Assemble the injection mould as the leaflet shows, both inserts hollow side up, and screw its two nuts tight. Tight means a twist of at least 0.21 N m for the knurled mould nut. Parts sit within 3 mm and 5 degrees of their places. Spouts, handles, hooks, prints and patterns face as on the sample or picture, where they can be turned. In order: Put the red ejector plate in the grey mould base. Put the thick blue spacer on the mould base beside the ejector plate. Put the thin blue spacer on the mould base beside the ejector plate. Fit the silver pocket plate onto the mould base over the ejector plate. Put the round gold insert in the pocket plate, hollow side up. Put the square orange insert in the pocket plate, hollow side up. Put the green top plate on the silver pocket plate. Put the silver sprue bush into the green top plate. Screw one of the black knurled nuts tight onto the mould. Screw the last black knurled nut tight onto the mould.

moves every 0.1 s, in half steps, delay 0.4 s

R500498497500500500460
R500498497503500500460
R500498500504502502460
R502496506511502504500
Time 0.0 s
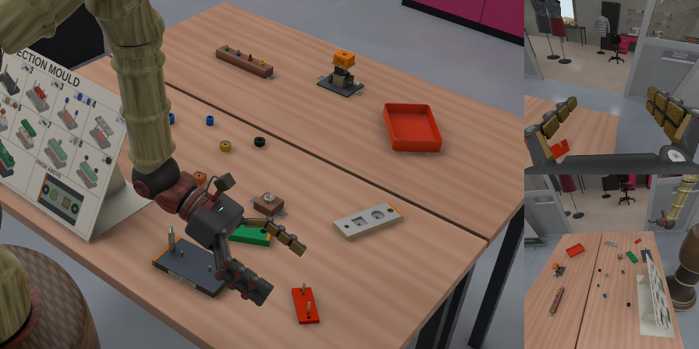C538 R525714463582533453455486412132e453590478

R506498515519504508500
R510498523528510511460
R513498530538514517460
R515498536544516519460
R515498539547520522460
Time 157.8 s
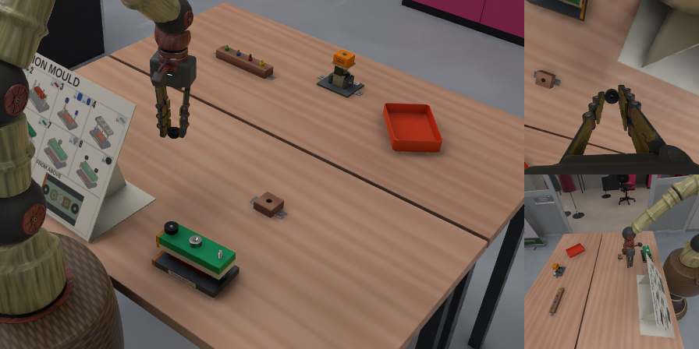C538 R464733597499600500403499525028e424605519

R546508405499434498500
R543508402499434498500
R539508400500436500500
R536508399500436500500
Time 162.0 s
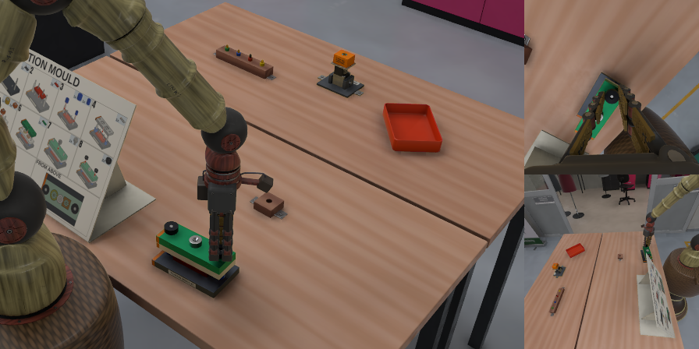C538 R496750517500600501501501400028e430603493

R499500498500548500506
R499498498500596500500
R499498498500624500500
R497498500500626500500
R498498501500626500500
R498498501500624500500
R498498501500624500500
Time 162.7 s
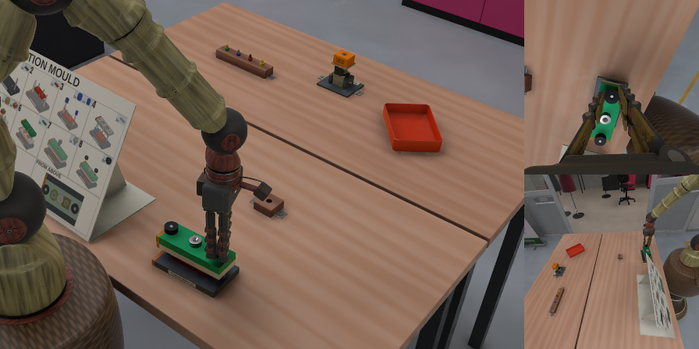C538 R496750517500600501470501405028e430603492

R498498501500624500500
R498498501501626502500
R500498503501626502500
R500498503500624500500
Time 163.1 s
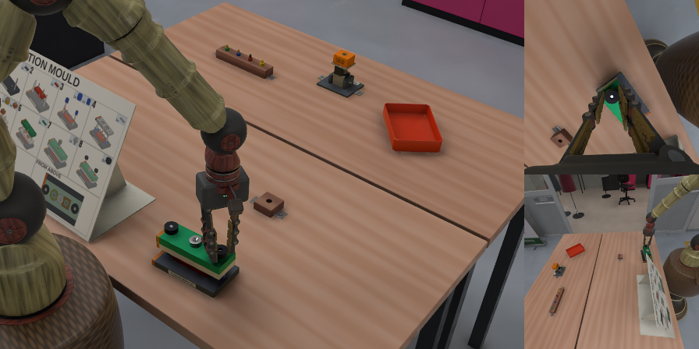C538 R496750516501600500404501473028e430603492

R501498502502624499500
R501498502502624499500
R501498502502626499500
R501498502500626500500
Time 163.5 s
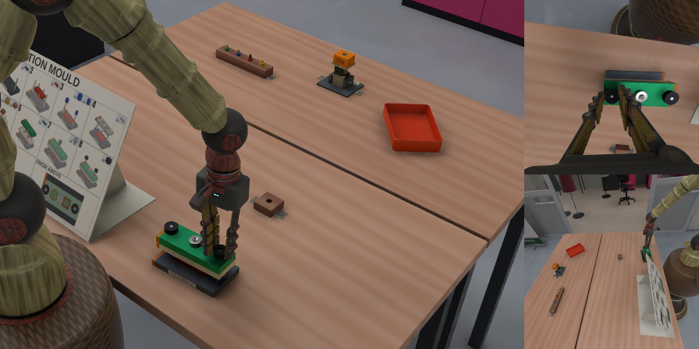C538 R496750516500600500418500557028e430603493

R501498502499626498500
R501498502499624498500
R501498502500624497500
R502498499502624499500
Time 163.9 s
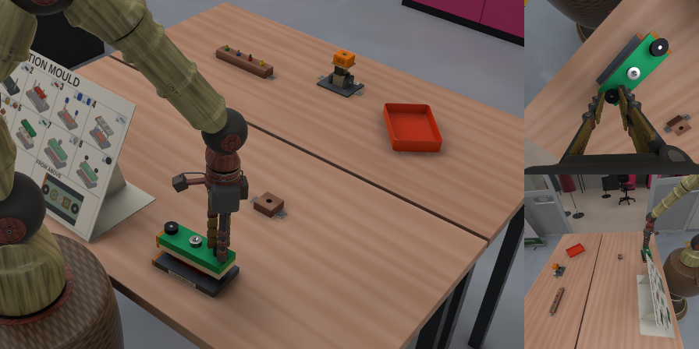C538 R496750517500600501492499600028e430603493

R502498499500626500500
R502498499499626498500
R502498499499624498500
R502498499499624498500
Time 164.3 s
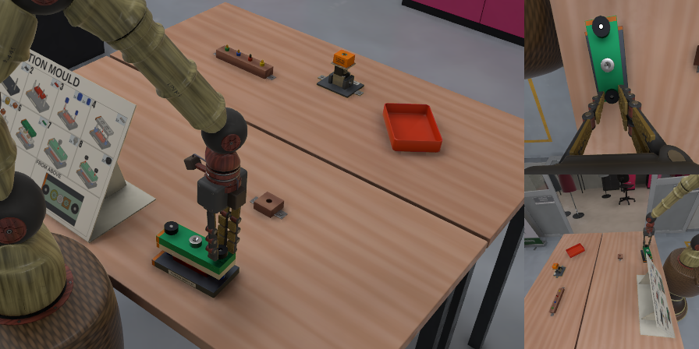C538 R495750517500600500571500570028e430603493

R502498499500626500500
R502498499499626498500
R500498497499616498510
R500498497500576500508
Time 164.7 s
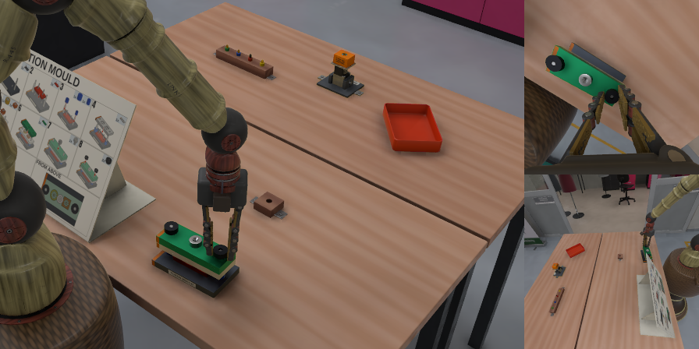C538 R496750517500600500600500490028e430603493

hold
R499498498
R497498500499500498500
hold
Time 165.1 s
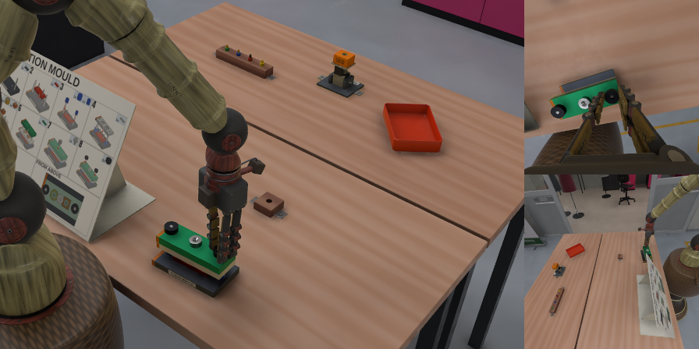C538 R496750517500600501560500420028e430603493

hold
R499496498
hold
hold
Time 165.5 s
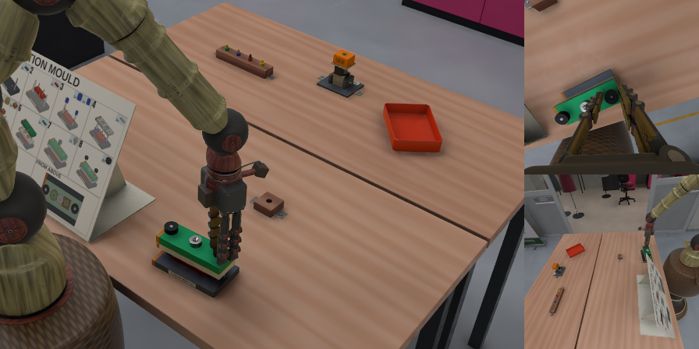C538 R496750517500600500555500416037e430603493

hold
R499498498500450500500
R499498498500402500500
R499498498502376499500
R499496498503374500500
R498496497501374502500
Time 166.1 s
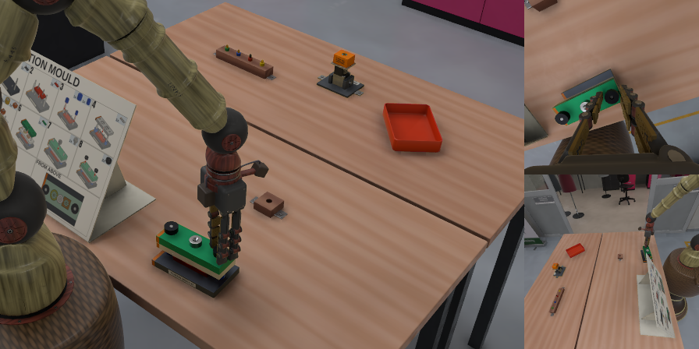C538 R496750517500600500556500417037e430603493

R499496498500374500500
R499498498500374500500
R499498498500374500500
R499498498500376500500
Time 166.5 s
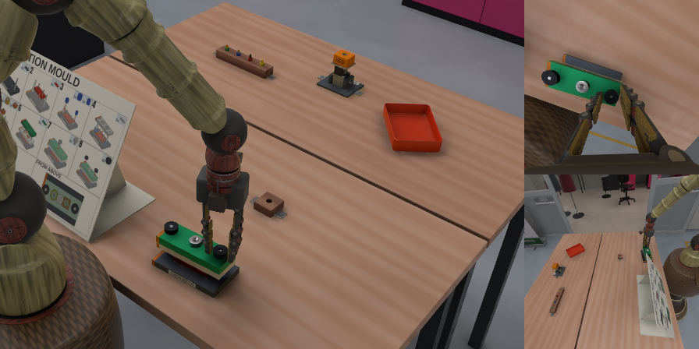C538 R496750517500600501599500489037e430603493

R499498498502376499500
R499496498502374499500
R498496497500374500500
R499496498500374500500
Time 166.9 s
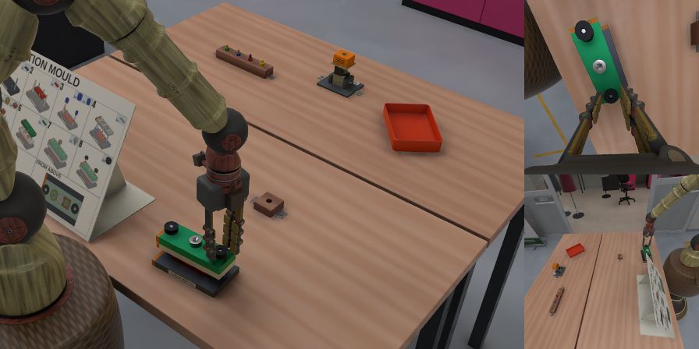C538 R496750517500600500571500570036e430603493

R499498498500374500500
R499498498500374500500
R499498498500374500500
R499498498500374500500
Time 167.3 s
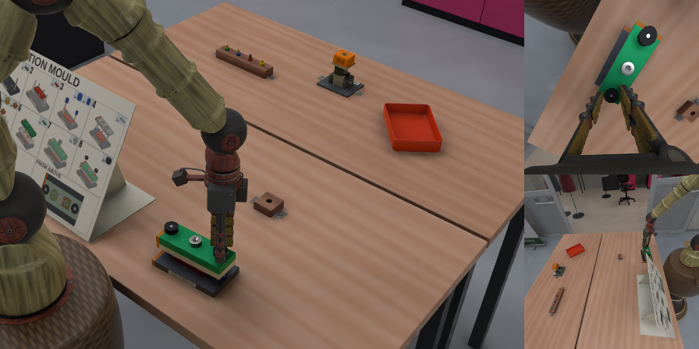C538 R496750517501600501502499600036e430603493

R499498498500376500500
R499498498500376500500
R499496498500374500500
R499496498500374500500
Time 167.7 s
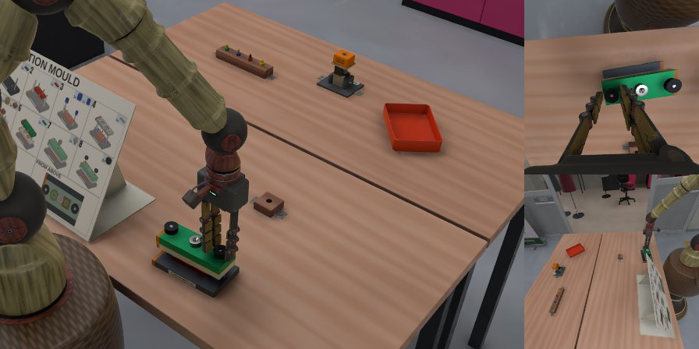C538 R496750517500600501424500565036e430603493

R499498498500374500500
R497498500501374502500
R497498500503374500500
R499496498502376499500
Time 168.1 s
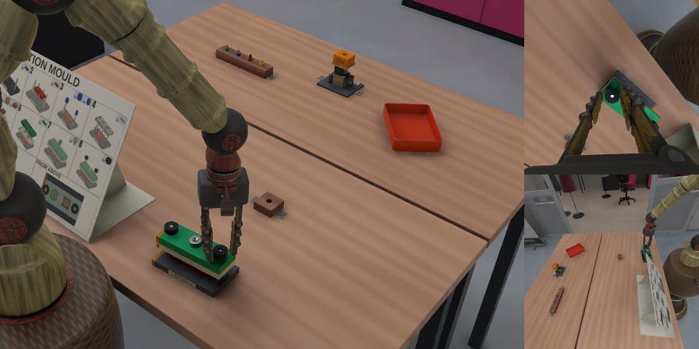C538 R496750517500600500404500471036e430603493

R498498497502384499488
R499496498500424500500
R499498498500468500500
hold
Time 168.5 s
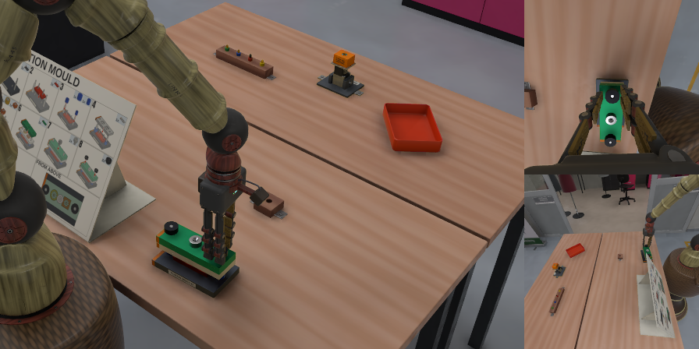C538 R496750517500600501452500412036e430603493

hold
hold
hold
hold
